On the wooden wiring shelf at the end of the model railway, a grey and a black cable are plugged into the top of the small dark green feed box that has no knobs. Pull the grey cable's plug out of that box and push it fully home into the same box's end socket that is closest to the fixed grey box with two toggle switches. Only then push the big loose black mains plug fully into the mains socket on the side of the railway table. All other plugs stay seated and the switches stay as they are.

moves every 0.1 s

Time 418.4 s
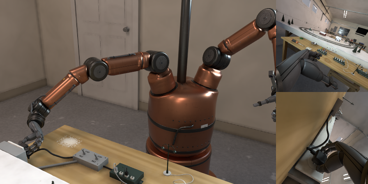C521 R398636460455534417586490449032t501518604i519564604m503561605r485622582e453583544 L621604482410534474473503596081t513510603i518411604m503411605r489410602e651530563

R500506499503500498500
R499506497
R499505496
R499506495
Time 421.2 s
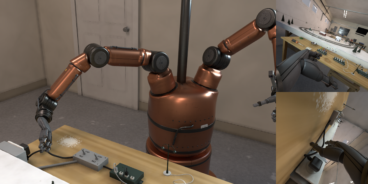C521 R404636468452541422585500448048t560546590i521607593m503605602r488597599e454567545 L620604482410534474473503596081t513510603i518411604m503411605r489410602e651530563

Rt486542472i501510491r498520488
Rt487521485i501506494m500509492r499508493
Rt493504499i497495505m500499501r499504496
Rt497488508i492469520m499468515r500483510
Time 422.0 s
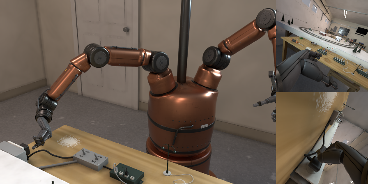C521 R404636468452541422585500448000t527548571i514546606m505538570r491535569e454567545 L620604482410534474473503596081t513510603i518411604m503411605r489410602e651530563

Rt488485496i500496499r501495479
Rt494494497i500497499m500499496
R500500499i500495499r500500497
R497500495t498498498m500500499
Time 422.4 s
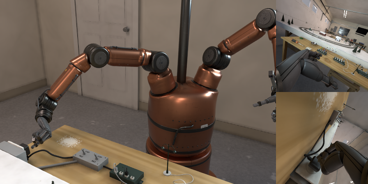C521 R403636467452541422585500448000t519538568i514542605m505536563r492534556e454567545 L620604482410534474473503596081t513510603i518411604m503411605r489410602e651530563

R494500490t499499499
R493501489
R494501491
R493502493
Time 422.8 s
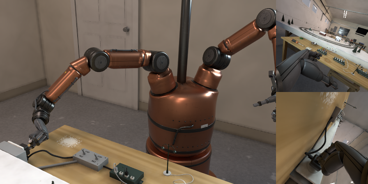C521 R402637464453541422585500448000t518537567i515537604m505537562r491534556e454572543 L621603482410534474473503596081t513510603i518411604m503411605r489410602e651530563

R491504490i500502501
R490505489i499504502
R489504489i500502501
R488504489
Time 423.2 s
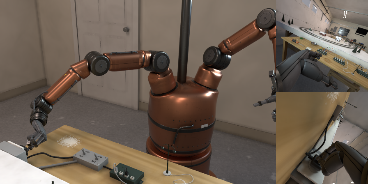C521 R400637462453541422586499449000t518537568i515537604m505537562r491534556e454576543 L621603482410534474473503596081t513510603i518411604m503411605r489410602e651530563

R488503488i499503501
hold
Ri499503501
Ri499504501
L498500498
Ri499504501
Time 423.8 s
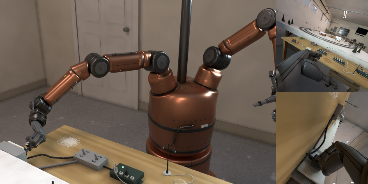C521 R400638462454541422586499449000t518537568i515538604m505537562r491534556e454578542 L621603482410534474473503596081t513510603i518411604m503411605r489410602e651530563

Ri499503501
hold
R495501497
R499500502
R502500504i499505501
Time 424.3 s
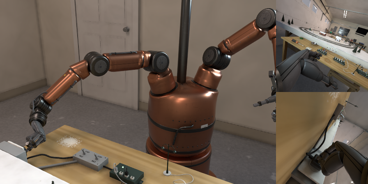C521 R400637462453541422585500448000t518537568i514540605m505537562r491534556e454575543 L621604481410534474473503596081t513510603i518411604m503411605r489410602e651530563

R504499506
R508494512i500501500
R512489518e500470512
R515483523i500500501e502463514
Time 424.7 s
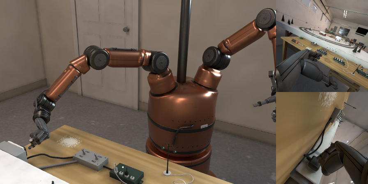C521 R403635467452541422585500447000t518537567i515539604m505537562r491534556e454567545 L621604482410534474473503596081t513510603i518411604m503411605r489410602e651530563

R517478526i500501500
R517476525
R515477524
R511482518
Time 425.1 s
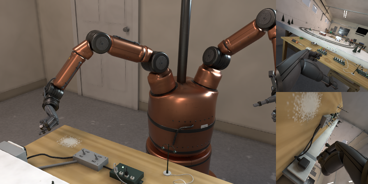C521 R410626478452540422585500447000t518537567i515540604m505537562r491534556e457551551 L621604482410534474473503596081t513510603i518411604m503411605r489410602e651530563

R507488512
R504495506
R501498502
hold
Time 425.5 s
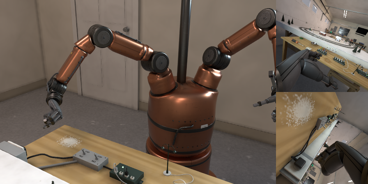C521 R412623481452541422585500447000t518537567i515540604m505537562r491534556e459547553 L621604482410534474473503596081t513510603i518411604m503411605r489410602e651530563

hold
Ri500499500
Rt500501506i499506502m500500503
Rt498493524i499523504m499504519r500499511
Rt496473536i500539502m498524537r499510534
Rt496457530i502541499m499544538r498535545
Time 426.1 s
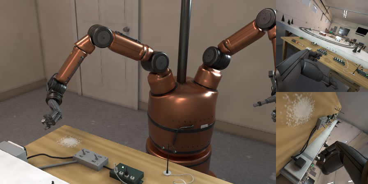C521 R412623481452541422585500448006t516532589i514560608m504540582r491532568e458547553 L621604482410534474473503596081t513510603i518411604m503411605r489410602e651530563

Rt497460514i502529496m499545524r498557534
Rt498474501i502515497r499547514
Rt499488497i502506498m500517500r500524501
Rt499495499r500509498
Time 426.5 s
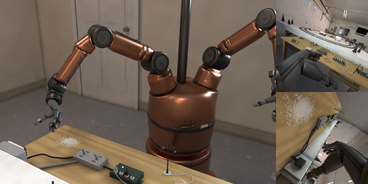C521 R412623481452541422585500448081t513492604i516588604m503585606r489586603e458547553 L621604482410534474473503596081t513510603i518411604m503411605r489410602e651530563

hold
Rt500499500
Ri501503499
hold
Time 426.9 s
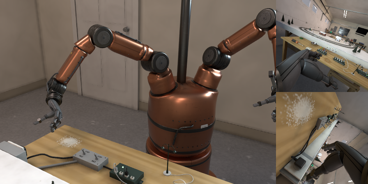C521 R412623481452541422585500447081t512489603i517586605m503590605r489590602e458547553 L621604482410534474473503596081t513510603i518411604m503411605r489410602e651530563

hold
hold
hold
hold
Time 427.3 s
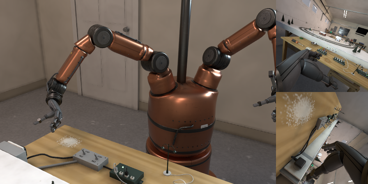C521 R412623481452541422585500448081t512489603i518587605m503590605r489590602e458547553 L621604482410534474473503596081t513510603i518411604m503411605r489410602e651530563

hold
hold
hold
hold
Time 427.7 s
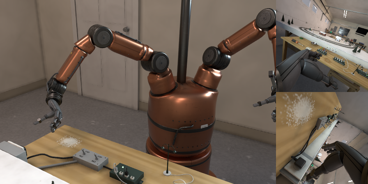C521 R412623481452541422585500447081t512489603i518587605m503590605r489590602e458547553 L621604482410534474473503596081t513510603i518411604m503411605r489410602e651530563

done
